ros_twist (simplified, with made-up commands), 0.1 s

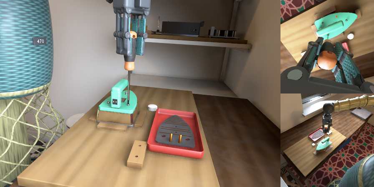R 605 -105 234, 0 1 -100, 50 86 0, 30. Camera 798 -593 280, -29 90 -31, 94 32 5

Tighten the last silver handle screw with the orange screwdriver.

twist: {linear: {x: -0.005, y: -0.001, z: 0.000}, angular: {x: 0.00, y: 0.03, z: -1.96}}
gripper: {position: 0.021}
